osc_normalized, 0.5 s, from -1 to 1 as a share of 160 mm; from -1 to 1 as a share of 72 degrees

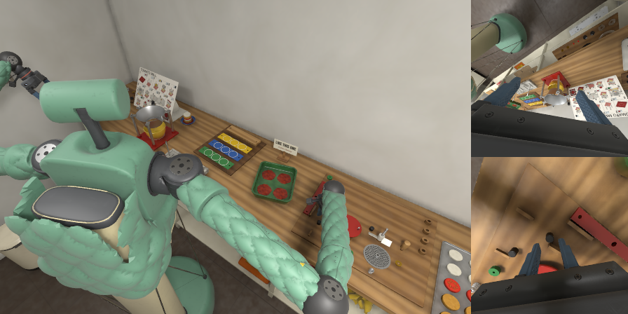R 245 -798 63, 0 0 -100, 93 38 0, 36. L 519 639 424, 12 -41 -90, 96 29 0, 110. Base. Camera -454 -516 1098, 70 13 -70, 17 -99 -1

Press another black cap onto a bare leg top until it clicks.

[0.000, 0.006, -0.210, 0.000, 0.000, 0.000, 0.35, 0.000, 0.000, 0.000, 0.000, 0.000, 0.000, -1.00, 0.000, 0.000, 0.000]
